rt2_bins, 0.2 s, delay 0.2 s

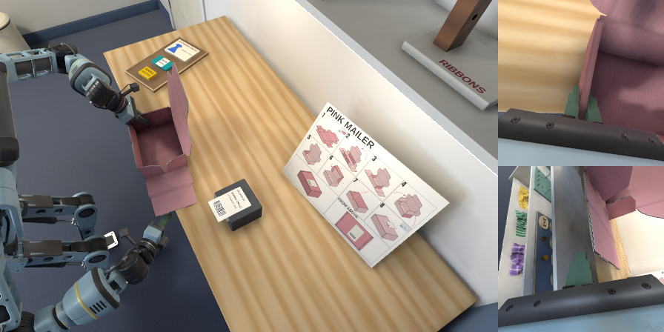R 435 -265 722, 67 66 -32, 39 6 92, 0. L 504 113 798, 48 -6 -87, -14 -99 0, 9. Base. Camera 482 -763 1694, 26 48 -84, 88 -47 0

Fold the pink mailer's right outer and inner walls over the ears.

0 127 131 164 107 109 140 220 128 128 128 128 128 128 245 128 128 128
